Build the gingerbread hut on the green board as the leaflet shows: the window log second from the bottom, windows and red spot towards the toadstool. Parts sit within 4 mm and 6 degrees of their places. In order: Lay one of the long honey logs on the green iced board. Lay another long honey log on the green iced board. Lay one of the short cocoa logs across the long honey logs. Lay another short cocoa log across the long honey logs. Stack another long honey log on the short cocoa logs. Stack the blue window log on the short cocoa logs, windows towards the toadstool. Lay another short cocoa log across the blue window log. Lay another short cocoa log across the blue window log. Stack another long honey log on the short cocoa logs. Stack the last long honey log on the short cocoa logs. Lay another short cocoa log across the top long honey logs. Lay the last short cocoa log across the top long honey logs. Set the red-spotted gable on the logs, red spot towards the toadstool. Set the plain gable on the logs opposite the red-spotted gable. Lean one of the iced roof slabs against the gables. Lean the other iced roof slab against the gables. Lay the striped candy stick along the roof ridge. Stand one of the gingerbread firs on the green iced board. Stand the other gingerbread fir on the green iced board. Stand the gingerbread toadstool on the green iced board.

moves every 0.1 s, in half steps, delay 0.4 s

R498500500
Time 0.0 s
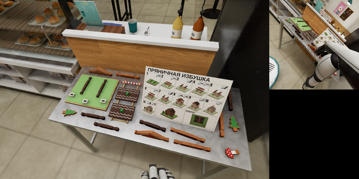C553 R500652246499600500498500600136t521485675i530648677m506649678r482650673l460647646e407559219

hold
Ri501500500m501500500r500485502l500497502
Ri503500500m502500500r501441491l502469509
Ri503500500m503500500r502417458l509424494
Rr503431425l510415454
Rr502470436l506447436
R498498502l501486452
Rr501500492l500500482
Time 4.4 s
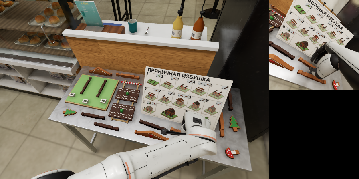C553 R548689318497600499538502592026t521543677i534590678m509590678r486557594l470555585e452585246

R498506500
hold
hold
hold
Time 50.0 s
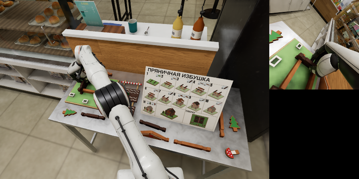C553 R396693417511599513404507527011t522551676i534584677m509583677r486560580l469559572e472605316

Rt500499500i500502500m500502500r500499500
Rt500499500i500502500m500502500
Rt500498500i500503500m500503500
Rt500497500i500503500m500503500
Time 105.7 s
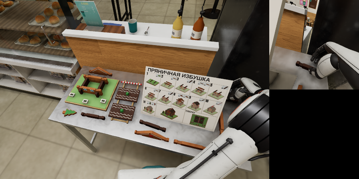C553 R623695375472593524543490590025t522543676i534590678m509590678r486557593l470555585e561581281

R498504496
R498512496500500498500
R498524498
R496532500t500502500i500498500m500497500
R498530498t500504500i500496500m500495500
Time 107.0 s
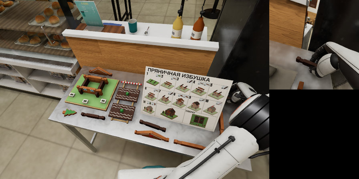C553 R623705374472593524543490590017t522547676i534586678m509584678r486557593l470555585e564585283

R496456500m499494498r500500496l501501496
R488432504500494500500r500501496l500501497
R474416510500488500500r499501496l500501497
R456414523500480500500
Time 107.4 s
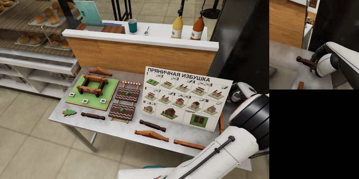C553 R623704375472593524543490590011t522550676i533584677m509582677r486557589l470556580e564585283

R438420531500474500500r499501497l500501497
R423430541500470500500
R415442545500470500500
R407454549500470502500r500502498l500501498
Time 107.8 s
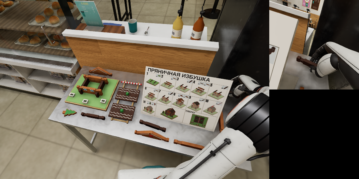C553 R620689376472593523538489592011t522550676i533584677m509582677r486557583l470558576e559580280

R403462549500470502500
R401472543500470502500
R399478539500470502500r499502499
R394484535500472502500
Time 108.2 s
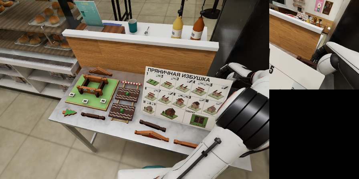C553 R603676385468593516517489598011t522550676i533584677m509582677r486558581l469558573e552576281

R392488531500472500500
R388492528502470502500
R390496524502470502500
R390500520500470502500
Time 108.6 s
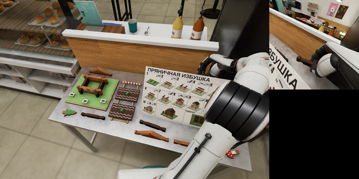C553 R581670394465593508495490599011t522550676i533584677m509582677r485561579l469559572e546575285

R390502518500472502500
R390504516500472502500
R390506514500472502500
R390508512502472502500
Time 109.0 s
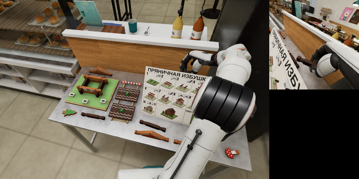C553 R558669400465594501474490596011t522550676i533584677m509582677r485561579l469559572e540574289

R390508510502470502500
R388510510500470502500
R392512507500472502500
R390512506500472502500
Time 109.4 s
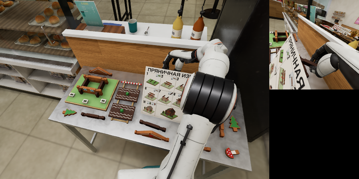C553 R534671403465594493454490588011t522550676i533584677m509582677r485561579l469559572e534575294

R390510506500472502500t500510497
R390512508500472502500
R390510508502472502500
R388508508502472502500
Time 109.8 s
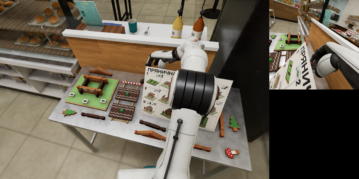C553 R510673405468594485435490576011t522550676i533584677m509582677r485561579l469559572e528578300

R388506506500474502500
R388506508500472502500
R390506508502472502500
R392504505502474502500
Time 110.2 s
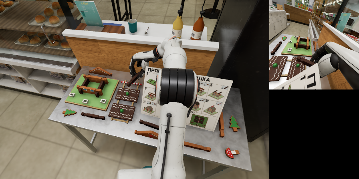C553 R486676406472594478420490560011t522550676i533584677m509582677r485561579l469559572e520582308

R390502506500476502500
R390498506500480502500
R392494507502486502500
R406496505
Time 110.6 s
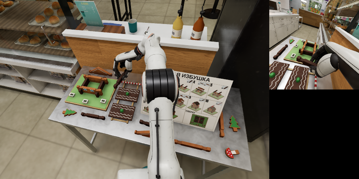C553 R462678407477593473409490541011t522550676i533584677m509582677r485561579l469559572e511590316

R420504503
R442514503
R464520502
R484520502
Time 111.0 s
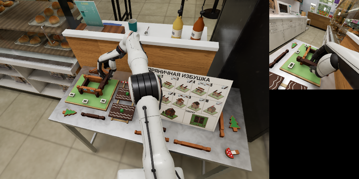C553 R438678409482593470405490528011t522550676i533584677m509582678r485561579l469559572e500601323

R498520500500502502500
R502510500
hold
R502496498
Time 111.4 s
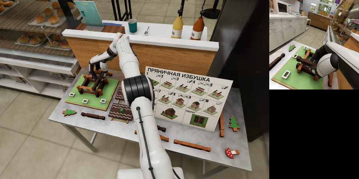C553 R426681409481593470405490528011t522550676i533584677m509582678r485561579l469559572e493607325

hold
R504498498
R506498498500496500500
R508502498500492498500
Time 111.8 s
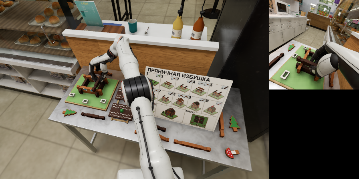C553 R426684410480593470405489529011t522550676i533584677m509582677r485561579l469559572e493608325

R506506498
R502510498500498500500
R502514498
R502518498
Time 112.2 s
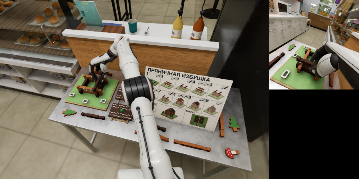C553 R426684409481593469404490527011t522550676i533584677m509582677r485561579l469559572e493608325

R502514498
R502510498t500508498i500496499m500495498
Rt500503499i500499499m500498499
Rt500499500i500501500m500501500
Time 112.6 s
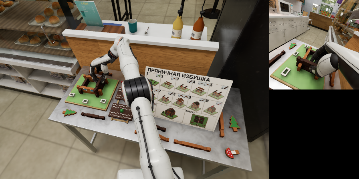C553 R427687410482593469404490525011t522550676i533584677m509582677r485561579l469559572e493611327

Rt500499500i500502500
Rt500498500i500502500m500502500
Rt500498500i500503500m500503500
Rt500497500m500503500
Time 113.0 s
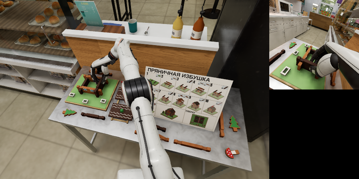C553 R427689410482593469404490525012t522549676i534584677m509582678r485561579l469559572e493612327

Rm500504500r500498503l501498503
Rt500498500m500503500r500499505l500498505
Rt500498500i500501500m500503500r501496507l500497508
Ri500501501r501498508l500498507
Rt500499501i500501501r500500505l501500504
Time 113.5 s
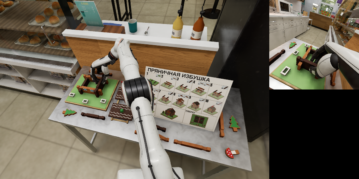C553 R427689410482593469404490525019t522546676i534588677m509586678r485561579l469559572e493612327

Rr500500506l501500502
Rr500500503l501500502
Rr500500503l501500502
R504498498r500500502l501500502
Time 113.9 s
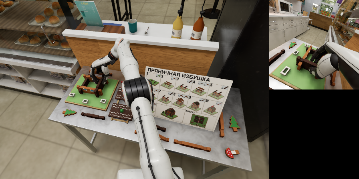C553 R427689410482593469404490525024t521544676i534589678m509590678r486557587l468556580e493612327

R506498498
hold
hold
Rl500500501
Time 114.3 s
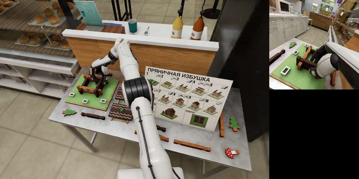C553 R427689410482593469404490525024t521544677i534589678m509590678r486558592l469556583e493612327

hold
R502490498
R502476498
R502460496
R502450496
R502442498
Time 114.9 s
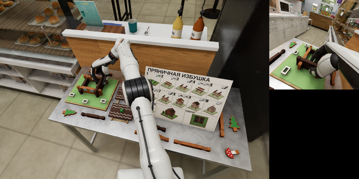C553 R427689410482593469404490525024t521544677i534589678m509590678r486557594l470556585e493612327

R502436498
R504442498
R502452498
R502464498
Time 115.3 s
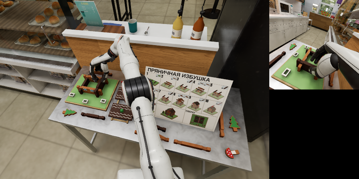C553 R427682409482593469404490525024t521544677i534589678m509590678r486557594l470556585e493609326

R502472496
R502480496
hold
hold
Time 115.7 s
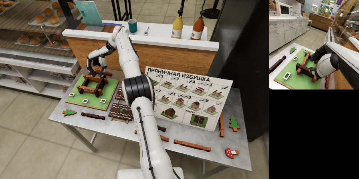C553 R427670410482593469404490525024t521544677i534589678m509590678r486557594l470556585e494607325

hold
hold
hold
B499506500
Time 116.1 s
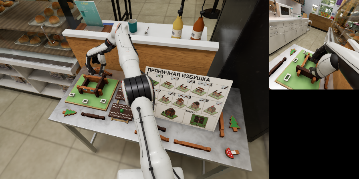C553 R427666410482593469404490525024t521544677i534589678m509590678r486557594l470556585e494606324

B498516500
B497528501
B496538501
B494547501
B493554501
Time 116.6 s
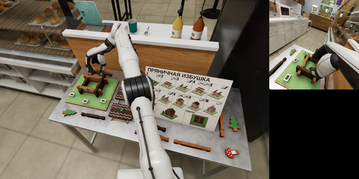C553 R426666409482593469404490525024t521544677i534589678m509590678r486557594l470556585e493606324

B493559501
B493563501
B492565502
B492565502
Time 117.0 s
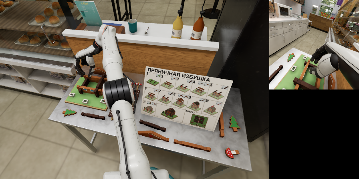C553 R408667407482593469404490525024t521544677i534589678m509590678r486557594l470556585e477606322

B493562501
B494558501
B494551501
B495544501
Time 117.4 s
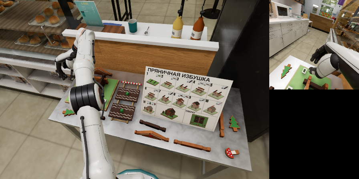C553 R379667402482593469404490525024t521544677i534589678m509590678r486557594l470556585e450606318

B496533501
B497523501
B499512500
hold
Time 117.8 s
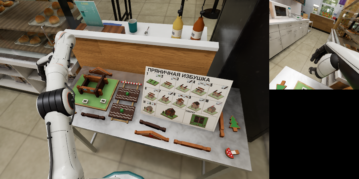C553 R354667399483593469403490524024t521544677i534589678m509590678r486557594l470556585e424606315

hold
hold
hold
hold
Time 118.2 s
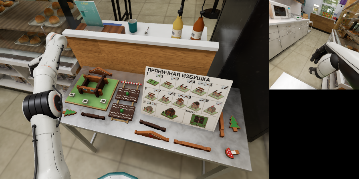C553 R346667397483593469403490524024t521544677i534589678m509590678r486557594l470556585e413606313

hold
R504496498
R518490498502506498500t500499500i500501500
R538484499504514494500
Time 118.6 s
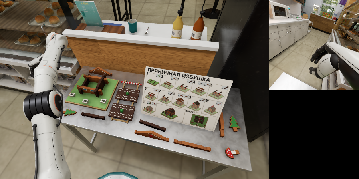C553 R346667397483593469403490524024t521544677i534589678m509590678r486557594l470556585e413606313

R564488501504524488500
R584500503506530484500
R600506503508532484500
R610508504508534484500
R610508504508532484500
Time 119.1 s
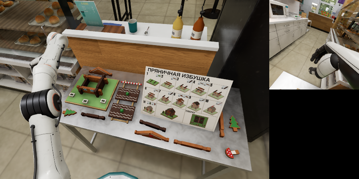C553 R350665398483594471405492529025t521543677i534590678m509590678r486557594l470556585e415601311

R610510504508532482500
R610508504508532482500
R608508507508532482500
R608510507506532482500
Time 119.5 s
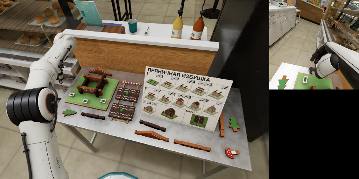C553 R370667399487597478414500551026t521543677i534590678m509590678r486557594l470556585e422586300

R608510507506532482500
R608510507508532482500
R608508507508532480500
R610510506508534480500
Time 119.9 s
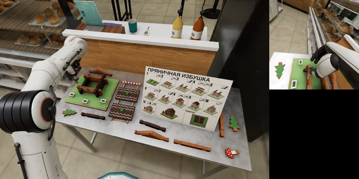C553 R395669401494599486430506571026t521543677i534590678m509590678r486557594l470556585e429577291

R606510509508532482500
R608510509506532482500
R608510507506532480500
R608512509508532480500
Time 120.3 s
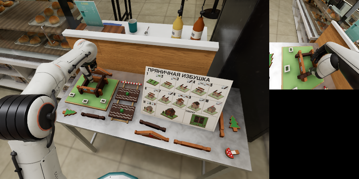C553 R419672403503599490451510587026t521543677i534590678m509590678r486557594l470556585e433573285

R606510509508532480500
R610512508506534480500
R608512509506534482500
R608512511508534480500
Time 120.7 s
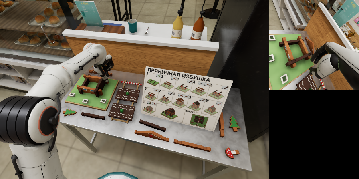C553 R443675405513599492476511596026t521543677i534590678m509590678r486557594l470556585e436571283

R610514510508532480500
R608520511506530482500
R606526511506526484500
R592536509504516488500
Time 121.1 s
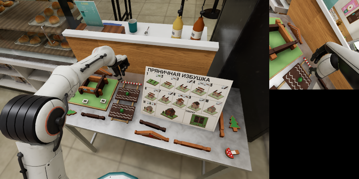C553 R467678407522597492502508600026t521543677i534590678m509590678r486557594l470556585e440573285

R578542507
R554544505
R530540502
R512534500
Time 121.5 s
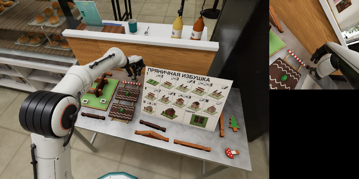C553 R490682410531595490524502597026t521543677i534590678m509590678r486557594l470556585e444578290

R504524500
R500512500
hold
hold
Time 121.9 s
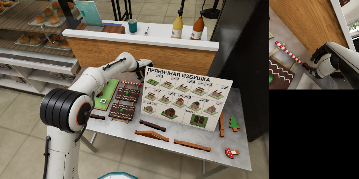C553 R503692411532594490527501596026t521543677i534590678m509590678r486557594l470556585e450583295

hold
R500498498
hold
hold
